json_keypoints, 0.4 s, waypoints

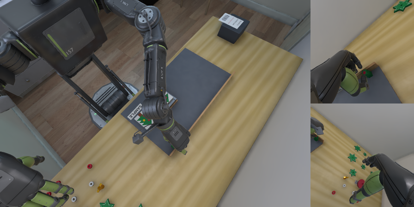R 479 -336 273, 0 0 -100, 100 0 0, 96, tips 15 -12 123, 21 106 124, 4 106 125, -13 107 122, -28 104 102. L 656 -50 54, 0 1 -100, -100 3 0, 11, tips 18 -28 107, 17 -65 108, 7 -43 74, -10 -40 66, -21 -39 60. Base. Camera 673 -151 672, -28 28 -92, 77 64 -4
{"right": {"points": [479.4, -336.1, 393.4, 421.2, -335.8, 273.5, 537.2, -336.0, 273.2], "thumb": [14.9, -12.0, 123.1], "index": [21.1, 105.6, 124.2], "middle": [3.9, 106.3, 125.3], "ring": [-12.5, 106.7, 121.6], "little": [-28.1, 104.3, 102.2]}, "left": {"points": [656.2, -51.8, 174.3, 640.3, -49.8, 54.4, 671.0, -50.8, 54.3], "thumb": [17.9, -28.4, 106.5], "index": [17.5, -64.8, 107.8], "middle": [6.6, -43.5, 74.0], "ring": [-9.9, -39.7, 66.3], "little": [-21.1, -38.7, 60.0]}, "base": [0.0, 0.0, 0.000]}

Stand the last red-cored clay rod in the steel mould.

{"right": {"points": [479.5, -335.3, 393.5, 421.3, -335.2, 273.7, 537.3, -335.3, 273.4]}, "left": {"points": [658.1, -54.0, 162.9, 643.6, -52.0, 42.8, 674.9, -53.2, 43.1], "thumb": [17.9, -28.3, 106.8], "index": [17.1, -64.7, 107.8], "middle": [6.5, -43.7, 73.6], "ring": [-9.9, -39.7, 66.2], "little": [-20.8, -38.6, 60.0]}}
